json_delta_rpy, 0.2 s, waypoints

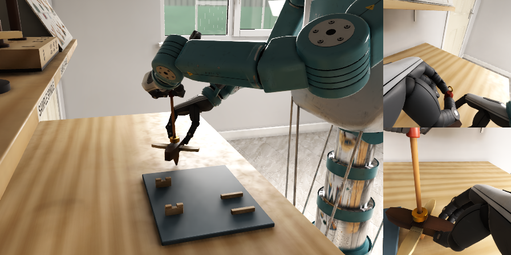R 447 -130 61, 29 49 -82, 85 -52 0, 19, tips 15 29 124, 23 63 126, 6 63 125. L 472 -96 191, -50 -60 -63, -79 61 6, 2, tips 18 -34 106, 18 -58 107, 7 -44 70. Base. Camera 582 716 388, -18 -93 -33, -98 19 1

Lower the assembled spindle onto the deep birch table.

{"right": {"position": {"x": 0.0, "y": 0.0, "z": 0.1}, "grip": 0.05, "thumb": {"thumb_x": 3.9, "thumb_y": 26.2, "thumb_z": -9.1}, "index": {"index_x": -2.4, "index_y": -17.0, "index_z": -6.1}, "middle": {"middle_x": -0.2, "middle_y": -9.0, "middle_z": -3.8}}, "left": {"grip": 0.00, "thumb": {"thumb_x": 1.0, "thumb_y": -8.0, "thumb_z": -4.0}, "index": {"index_x": 2.0, "index_y": 8.0, "index_z": -4.0}, "middle": {"middle_x": 0.0, "middle_y": 0.0, "middle_z": -2.2}}}
